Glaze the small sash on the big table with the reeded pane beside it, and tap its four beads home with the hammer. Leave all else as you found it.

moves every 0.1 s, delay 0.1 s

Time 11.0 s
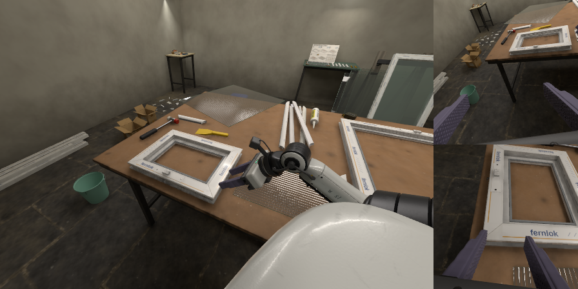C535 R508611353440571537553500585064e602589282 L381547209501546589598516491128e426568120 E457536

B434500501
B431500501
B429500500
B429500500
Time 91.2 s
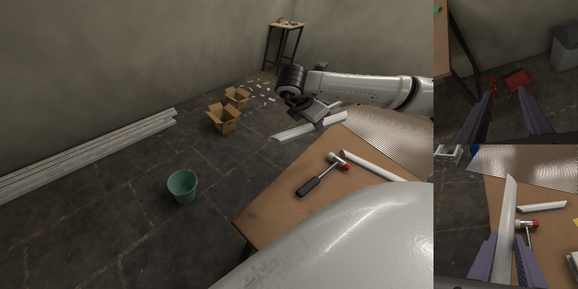C544 R587586365564571529541500409028e613533306 L300611201438570465450499587044e378538167 E470545

B473502422
B472502421
B472502421
R500499499 B473502422
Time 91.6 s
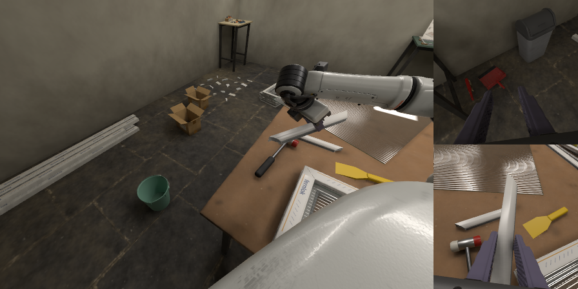C544 R587586365564571529541500409028e613533306 L300611201438570465450499587044e378538167 E470545

B474502425
B476502430
B478502435
B480501442
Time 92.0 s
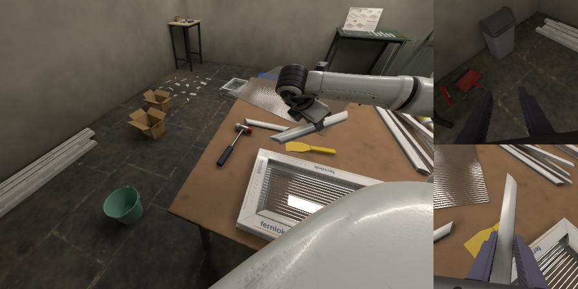C544 R587586365564571530541500409028e612533307 L300611201438570465450499587044e378538167 E470545

R499500501 B482500450
R499500501 L500500499 B485500459
B489501468
L500501499 B493501479
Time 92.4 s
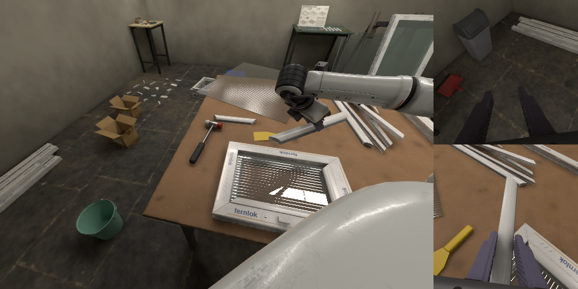C544 R587586365564571530541500409028e610533309 L300611201438570465450499587044e378538165 E470545

R498499500 L499501499 B497500489
R498500501 L500500498
L500500499
hold
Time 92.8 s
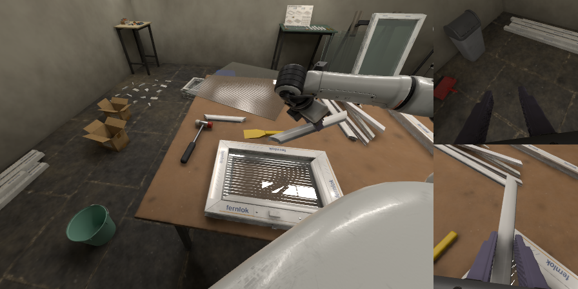C544 R586586365564571529541500409028e609533311 L300611200438570465450499587044e379538164 E470545

hold
hold
R499501500500501500500
R493508500500504500500
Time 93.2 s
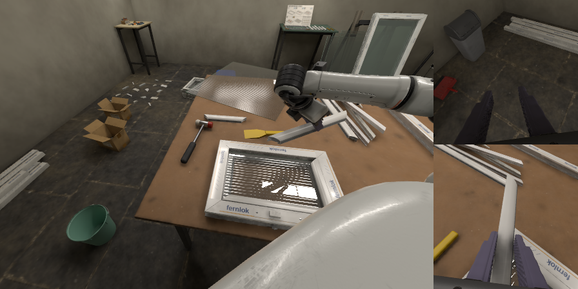C544 R586586365565571529541500409028e609533311 L300611200438570465450499587044e379538164 E470545

R486516500500509500500e481497517 Le499500500
R477524500500514501500
R470530501500517502500
R466537500499520502500
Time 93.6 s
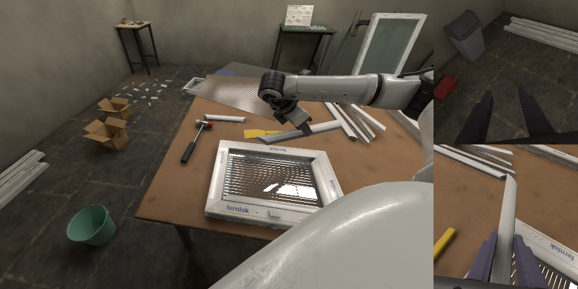C544 R577596365568571516522500403028e597534321 L300611200438570465450499587044e379538164 E470545

R465538500500521502500e451508526
R466535500500519502500e452502521
R470530500501517502500e458505515
R477523500501513502500
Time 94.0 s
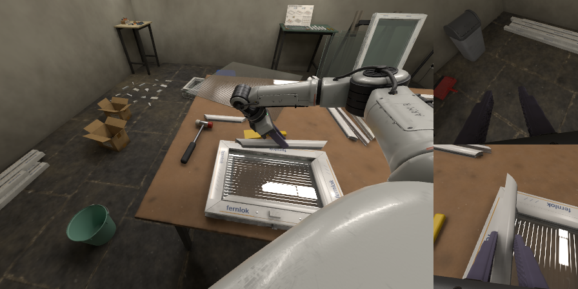C544 R563612365569573495492500400028e576538330 L300611200438570465450499587044e379538164 E470545

R485516501500509501500
R492508501
hold
R500500500501500500500
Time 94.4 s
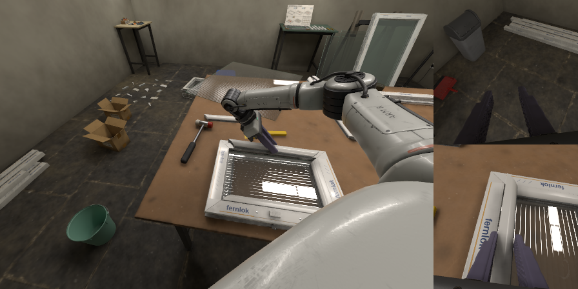C544 R558616365567573489484500401028e570540332 L300611200438570465450499587044e379538164 E470545

hold
hold
R501507500
R501514500500500501500
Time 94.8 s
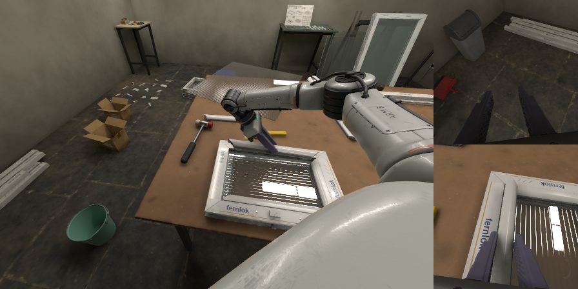C544 R558617366567573489484500401028e570541332 L300611200438570465450499587044e379538164 E470545

R501517500
R501515500
R505509501
R509503502
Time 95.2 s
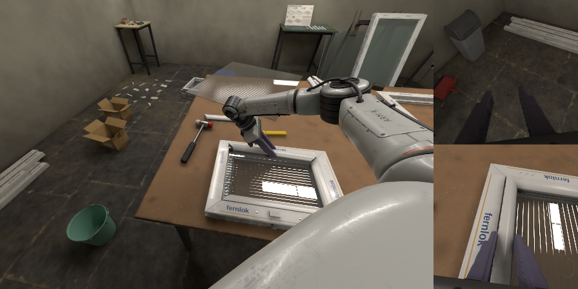C544 R559623366567574489484500401028e570543331 L300611200438570465450499587044e379538164 E470545

R508502501500500499500
R503503501500500497500
R502503501499500496500
R502503501
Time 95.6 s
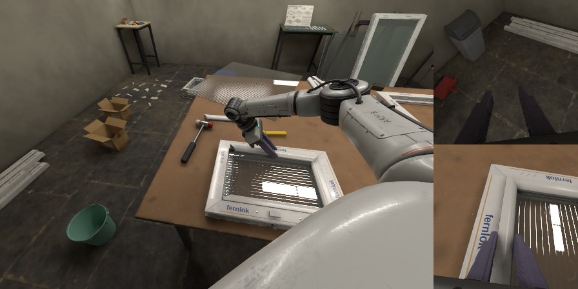C544 R561624366568572488484499401028e569544331 L300611200438570465450499587044e379538164 E470545

R501501501500500498500
R501501501501500498510
R501500501501500499506
R501500501500500499500
